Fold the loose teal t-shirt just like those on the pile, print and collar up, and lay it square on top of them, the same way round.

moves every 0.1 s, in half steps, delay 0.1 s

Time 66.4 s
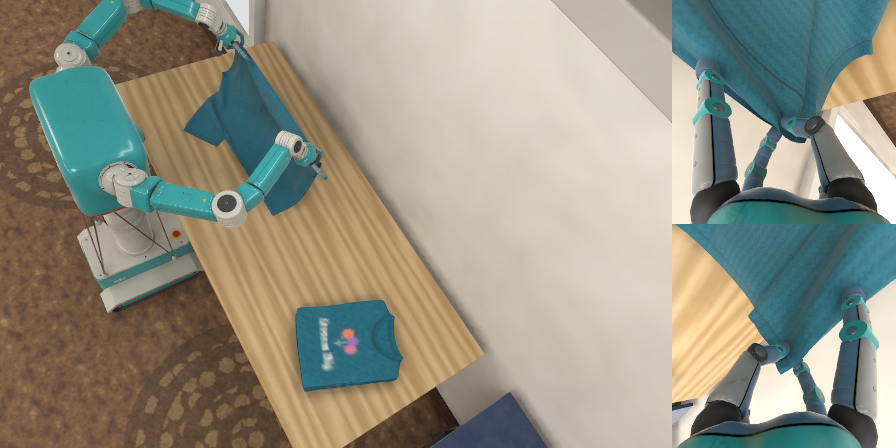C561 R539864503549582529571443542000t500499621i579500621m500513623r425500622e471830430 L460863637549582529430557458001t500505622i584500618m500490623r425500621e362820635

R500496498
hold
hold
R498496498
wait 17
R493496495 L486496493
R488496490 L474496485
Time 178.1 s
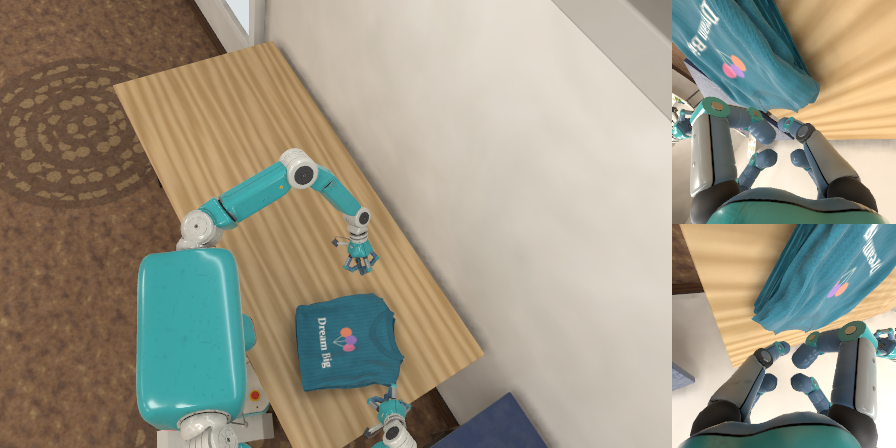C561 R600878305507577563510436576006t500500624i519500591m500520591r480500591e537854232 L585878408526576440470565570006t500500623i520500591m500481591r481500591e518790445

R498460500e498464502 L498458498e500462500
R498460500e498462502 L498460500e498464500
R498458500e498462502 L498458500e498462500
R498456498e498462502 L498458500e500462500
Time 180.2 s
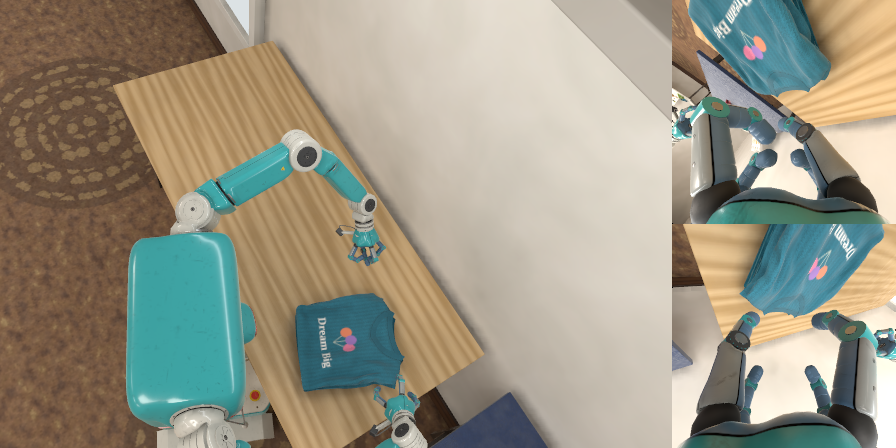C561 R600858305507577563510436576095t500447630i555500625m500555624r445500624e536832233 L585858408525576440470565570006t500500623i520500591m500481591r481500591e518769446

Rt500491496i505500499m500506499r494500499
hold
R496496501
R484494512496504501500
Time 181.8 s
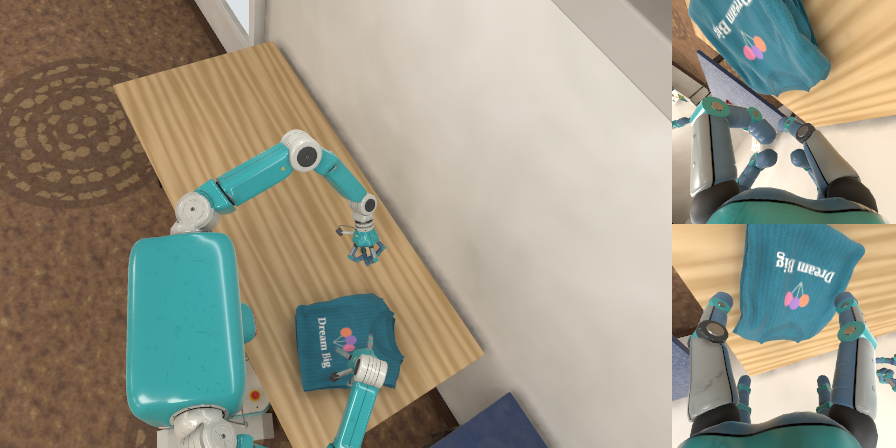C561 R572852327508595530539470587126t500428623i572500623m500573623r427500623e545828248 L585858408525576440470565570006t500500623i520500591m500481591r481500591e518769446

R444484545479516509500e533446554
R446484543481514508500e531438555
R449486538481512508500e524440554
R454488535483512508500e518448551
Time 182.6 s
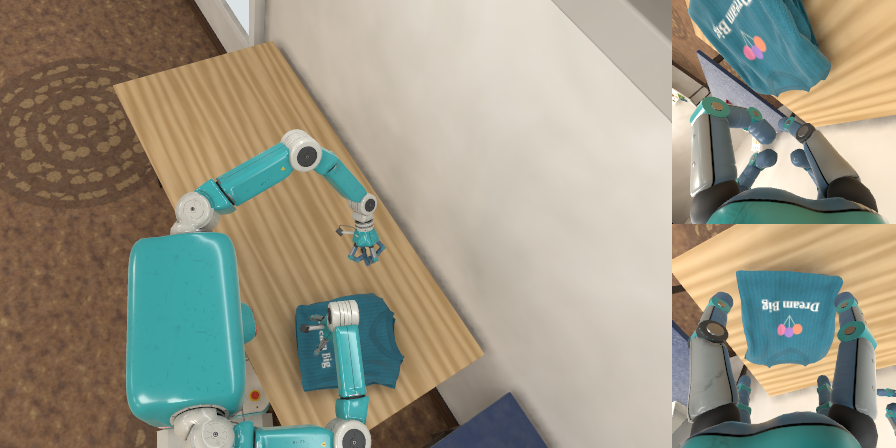C561 R551847344500600502559498581126t500428623i572500623m500573623r427500623e555806272 L585858408526576440470565570006t500500623i520500591m500481591r481500591e518769446

hold
R498498498
hold
Lt500501501i500500501m500500501r500500501
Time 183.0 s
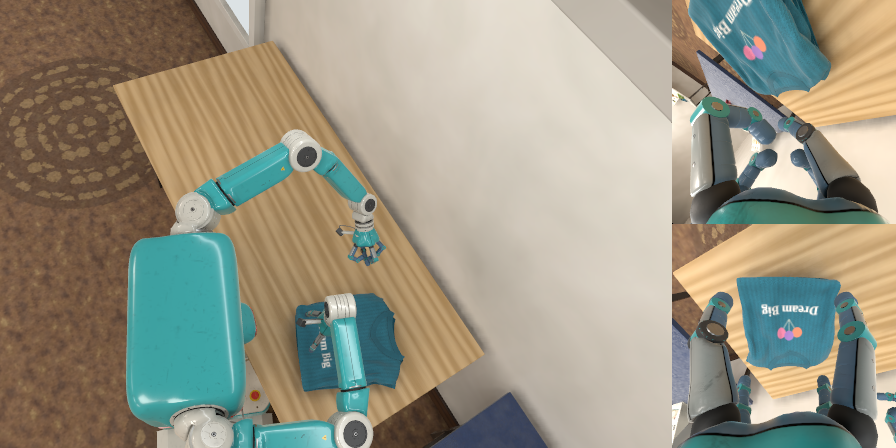C561 R549846345500600500560500580126t500428623i572500623m500573623r427500623e555803274 L585858408525576440470565570006t500500623i520500591m500481591r481500591e518769446

Lt500512505i503500511m500496511r496500511
Lt500534508i519500528m500481528r481500528
Lt500557503i541500531m500459531r459500531
Lt500559495i548500519m500452519r452500519
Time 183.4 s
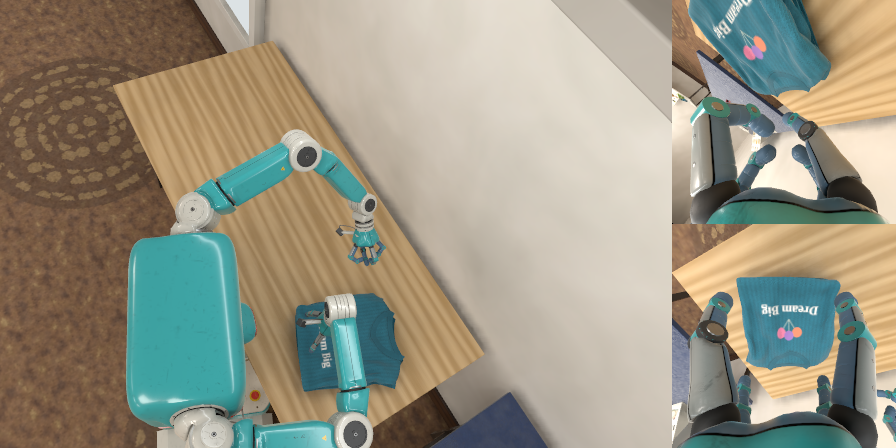C561 R549846345500600500560500580126t500428623i572500623m500573623r427500623e555803274 L585858408525576440470565570024t500513629i524500604m500476604r476500604e518769446

hold
Lm500483499r483500499
Li506500499m500494499r494500499
Lt500502499
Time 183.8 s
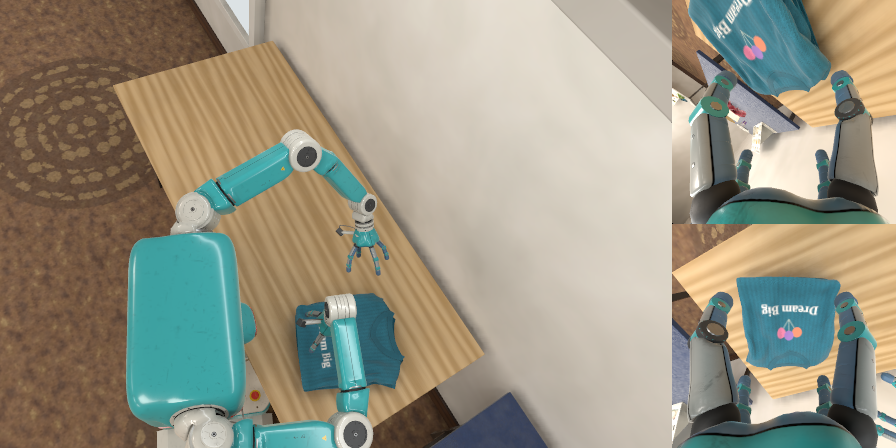C561 R549846345500600500560500580126t500428623i572500623m500573623r427500623e555803274 L585858408525576440470565570126t500571624i570500624m500430623r430500623e518769446

R500498498t500506500i495500500m500494500r505500500 Lt500496499i495500500m500505500r505500500
R510500490504496499500 L500498500i495500500r505500500
R522504481507494496500t500505500 L502498502t500495500i496500500m500505500r504500500
R531506475509492496500t500504500i497500499m500497499r504500499 L502498502t500496500i496500500m500504500r504500500
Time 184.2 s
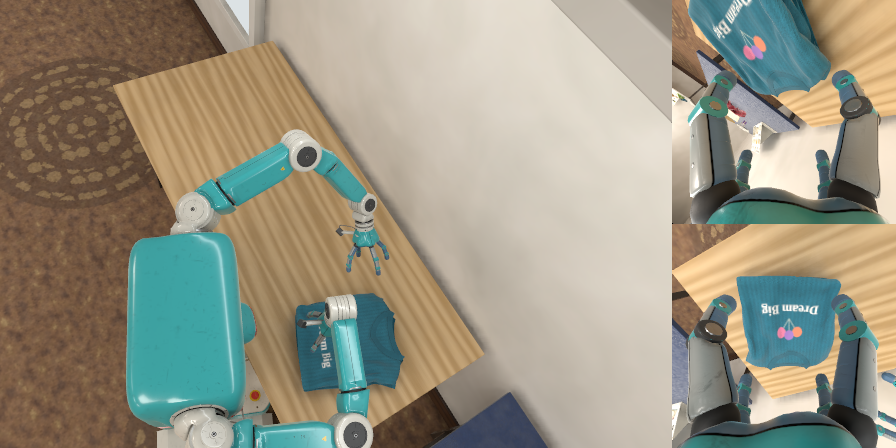C561 R550847344500600501559499581122t500432623i568500624m500568624r431500624e555804272 L585858408526576440470565570123t500569623i568500624m500432623r432500624e518769446

R535504472511492495500i496500499m500496499r504500499 L502500502t500496500i496500500m500504500r504500500e506500490
R538506469513492495500t500502500i496500500m500496500r504500500 L505500503i496500500m500504500r504500500e508500488
R544506466515490495500t500502500i495500500m500495500r505500500 L507498505t500497500i496500500m500504500r504500500e508500488
R547508463515488493500t500503500i495500500m500495500r506500500 L505500503t500497500i496500500m500504500r504500500e507504492
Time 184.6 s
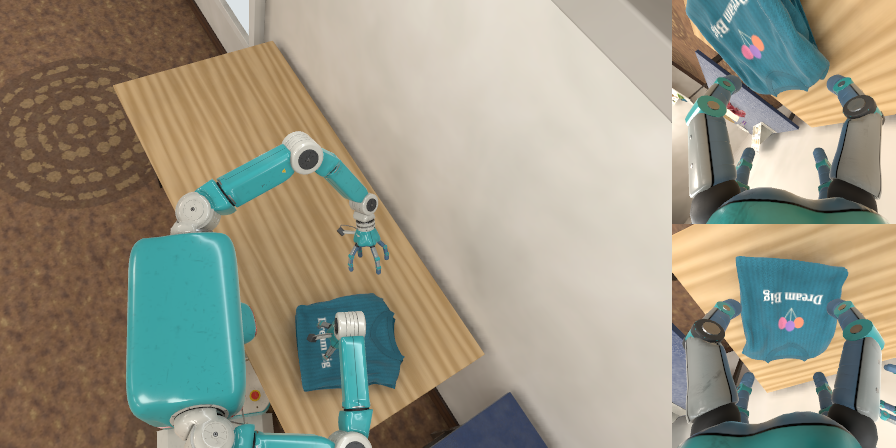C561 R558848338503599510554490584114t500436623i564500623m500563623r436500623e555806262 L587858409526576440471565570113t500564623i563500624m500437624r437500624e519770444

R551510460515488493500t500503500i495500500m500495500 L507500505t500497500m500504500r504500500e502506498
R552510458517488494500t500503500i495500500m500495500r505500500 L505500505t500497500i496500500m500504500r504500500
R556510457517486492500t500503500i495500500m500495500r505500500 L507500505t500497500i496500500m500504500r504500500
R556510455517486492500t500503500i495500500m500495500r506500500 L507500505t500497500m500504500r504500500
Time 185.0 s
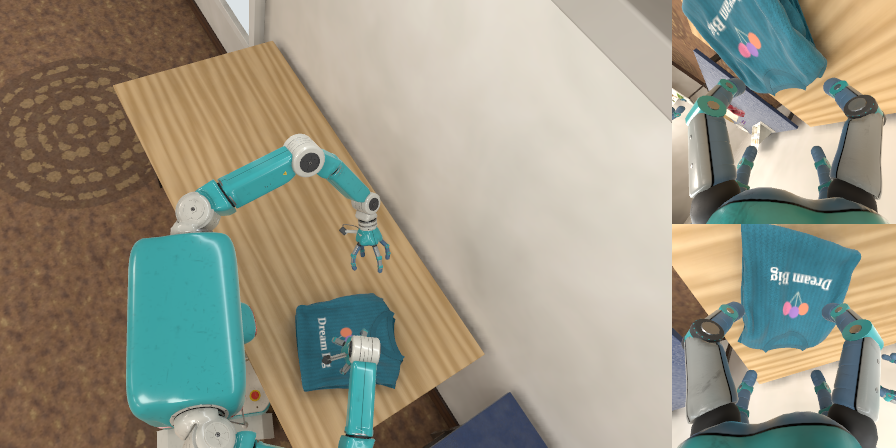C561 R570851330506597522546478586104t500440623i558500623m500558623r442500623e552808248 L588859410525576440471565570105t500560623i559500624m500442623r441500624e520771443

R557510454519488492500t500503500i495500500m500495500r506500500 L507500505t500497500i496500500m500504500r504500500
R557512454519488492500t500503500i495500500m500495500r506500500 L507500505t500497500i496500500m500504500r504500500
R557512454519486492500t500504500i495500500m500495500r506500500 L507500505t500497500i496500500m500504500r504500500
R558510456519486492500t500504500i495500500m500495500r506500500 L507498505t500497500i496500500m500504500r504500500
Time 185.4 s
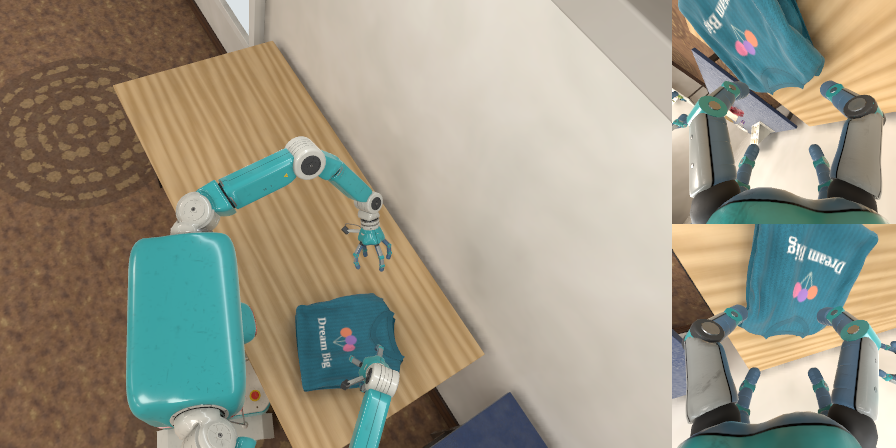C561 R583854320508593536535464586095t500444623i552500623m500552623r449500623e547811237 L590859411525576440471565570097t500556623i555500624m500446623r446500623e521773442

R554510457517488492500t500504500i495500500m500495500r505500500 L507498505t500496500i496500500m500504500r504500500
R552510458517488492500t500504500i495500500m500495500r505500500 L507500505t500496500i496500500m500504500r504500500
R551510460515488493500t500504500i495500500m500495500r505500500 L505500503t500496500i496500500m500504500r504500500
R547510463515488495500t500504500i495500500m500495500r505500500 L505500503t500497500i496500500m500505500r504500500
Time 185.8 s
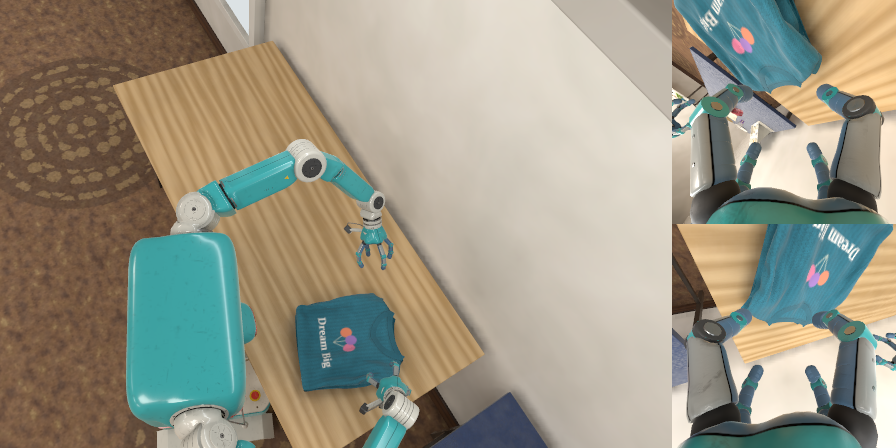C561 R596857311509587549524450583084t500449623i547500623m500547623r455500623e543815231 L592860412525576440471565570088t500552623i550500623m500451623r450500623e522775442

R544508466515488495500t500504500i495500500m500495500r505500500 L505500505t500497500i496500500m500505500r504500500
R540508469513490493500t500504500i495500500m500495500r505500500 L505498505t500497500i495500500m500505500r505500500
R535506472511492493500t500505500i495500500m500495500r505500500 L505498503t500497500i495500500m500505500r505500500
R531504475509494496500t500505500i495500500m500495500r505500500 L502500502t500496500i495500500m500505500r505500500
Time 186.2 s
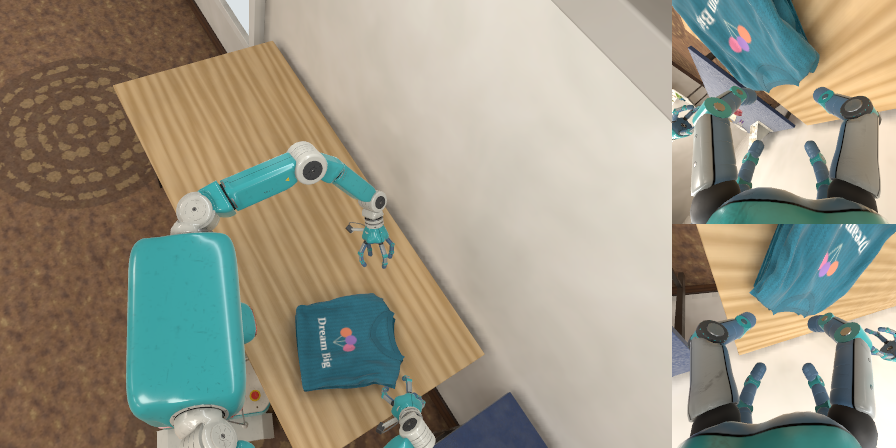C561 R606859304508581559515441579074t500453623i541500623m500541623r460500623e542818231 L594860413525576440471565570079t500548623i546500623m500456623r455500623e523776441

R524504480507494496500t500505500i495500500m500495500r505500500 L502498502t500495500i495500500m500505500r505500500
R512500491t500505500i495500500m500495500r505500500 Lt500495500i495500500m500505500r505500500
R502498498t500505500i495500500m500495500r505500500 Lt500495500i495500500m500505500r505500500
Rt500505500i495500500m500495500r505500500 Lt500495500i495500500m500505500r505500500
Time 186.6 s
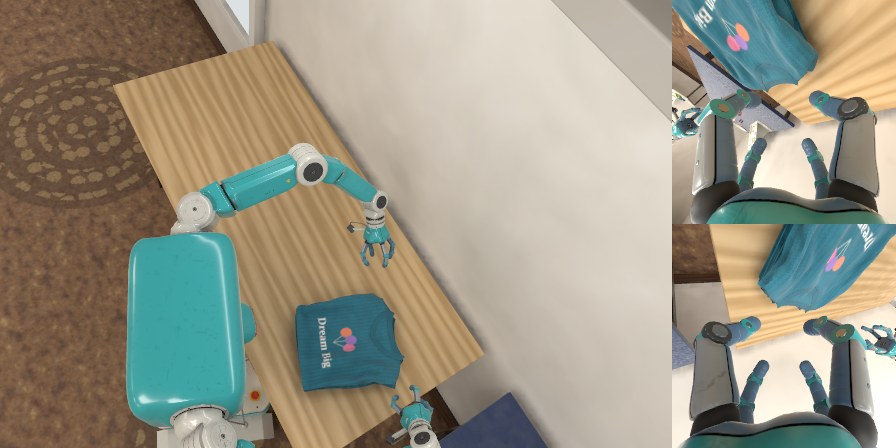C561 R611860300507577564510436576063t500459623i536500623m500536623r466500623e543819233 L595861413526576440471565570068t500543623i540500623m500461623r460500623e523777441

Rt500505500i495500500m500495500r505500500 Lt500495500i494500500m500505500r506500500
Rt500505500i495500500m500495500r505500500 Lt500495500i494500500m500506500r506500500
Rt500505500i495500500m500495500r505500500 Lt500495500i494500500m500506500r506500500
Rt500505500i495500500m500495500r505500500 Lt500495500i494500500m500506500r506500500
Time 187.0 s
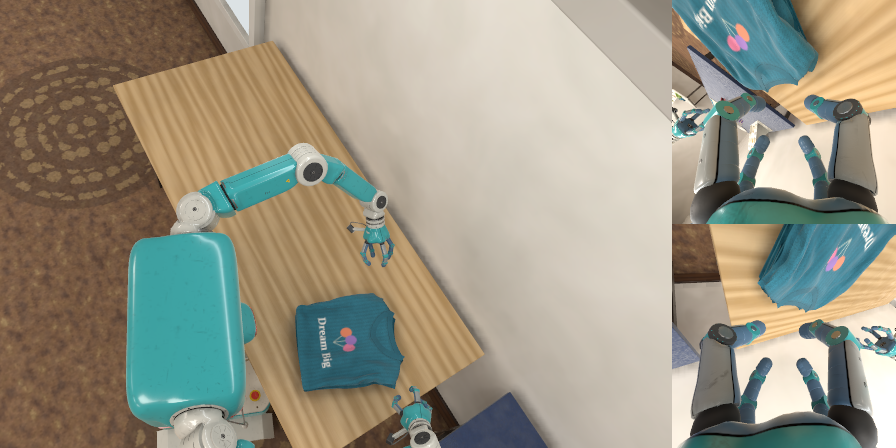C561 R611860300507577563510436576051t500466623i530500623m500530623r472500623e543819233 L595861413526576440471565570056t500537623i534500624m500467623r467500624e523777441

Rt500505500i495500500m500495500r505500500 Lt500495500i494500500m500506500r506500500
R498500498t500505500i495500500m500495500r505500500 L498500500t500495500i494500500m500506500r506500500
R498508498t500505500i495500500m500495500r505500500e498520502 L498510500t500495500i494500500m500506500r506500500e500514502
R498520500t500505500i495500500m500495500r505500500e497538507 L498522498t500495500i494500500m500506500r506500500e498526502
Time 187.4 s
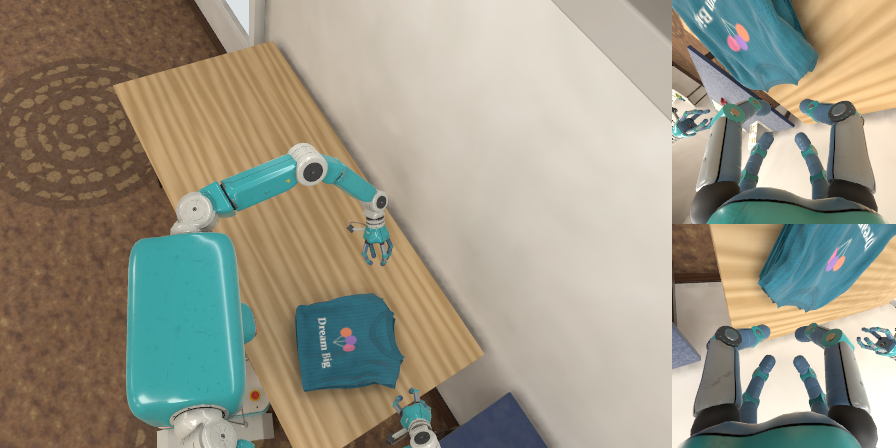C561 R611861300507577563510436576039t500472623i524500623m500524623r477500623e543819233 L595861413526576440471565570043t500531623i527500624m500474623r473500624e523777441

R498532500t500505500i495500500m500495500r505500500e497550507 L498530500t500495500i494500500m500506500r506500500e498534502
R500540500t500505500i495500500m500495500r505500500e497554507 L500538500t500495500i494500500m500506500r506500500e498542502
R498548500t500505500i495500500m500495500r505500500e498558509 L498546500t500495500i494500500m500506500r506500500e501550504
R498546500t500505500i495500500m500495500r505500500e497554507 L498546500t500495500i494500500m500506500r506500500e501548504
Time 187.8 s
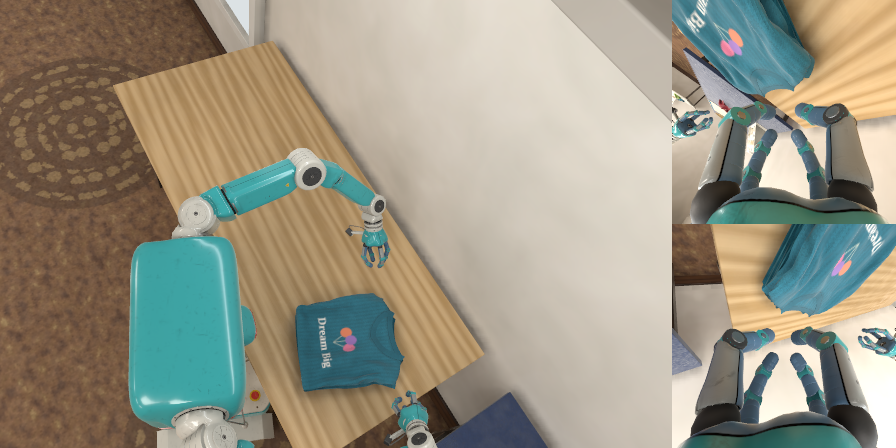C561 R611868300507577563510436576027t500478623i519500623m500519623r483500623e542829234 L595868413525576440471565570031t500525623i521500624m500481624r480500624e523785441

R498538500t500505500i495500500m500494500r505500500e499550504 L498538500t500495500i494500500m500506500r506500500e500542502
R498536498t500505500i494500500m500494500r505500500e498550502 L498536500t500495499i493500499m500506499r506500499e500540502
R498538498t500505500i494500500m500494500r505500500e498548502 L500538500t500495500i493500499m500507499r507500499e500540502
R498536500t500505500i494500500m500494500r506500500e500544502 L500536498t500495500i494500499m500506499r506500499e500540502
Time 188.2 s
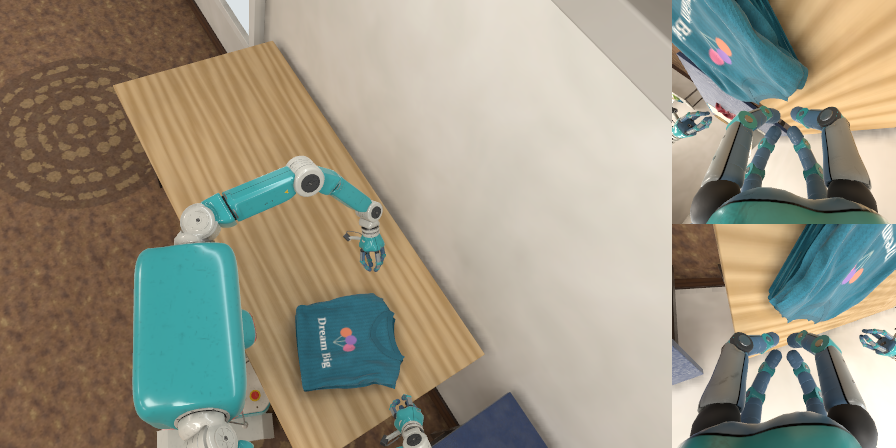C561 R611878300507577563510436576015t500484623i513500624m500513624r488500623e542841235 L595878413525576440471565570018t500518623i514500624m500487624r487500624e523795442

R498536500t500505500i494500500m500494500r506500500e500546502 L498536498t500496500i495500500m500505500r505500500e500540502
R498538500t500505500i494500500m500494500r506500500e500548502 L498538500t500495500i495500500m500505500r505500500e501540504
R498540500t500505500i494500499m500494499r505500499e498550502 L498540500t500495500i495500500m500505500r505500500e501542504
R498540500t500506500e500548502 L498540498t500495500i494500499m500505499r506500499e501542504
